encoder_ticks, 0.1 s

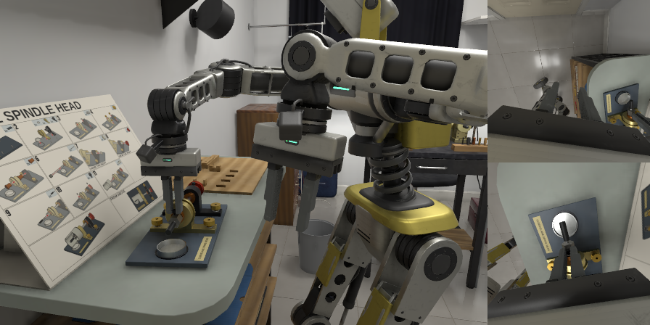R joints 95 -2 -102 61 -81 82 -11, 500 48 953, 1 0 -100, 95 -30 1, 8. L joints 100 82 -88 128 -87 93 92, 352 320 1030, 15 0 -99, 72 -69 11, 37. Torso joints 425. Base. Camera 503 747 1229, -20 -94 -26, -98 22 -2
3126,2030,891,2747,1131,2978,1927,8,3187,2977,1049,3501,1053,3103,3099,37,425,0,0,2048

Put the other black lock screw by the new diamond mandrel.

3123,2030,889,2747,1130,2975,1927,0,3187,2977,1049,3501,1053,3103,3099,37,425,0,0,2048
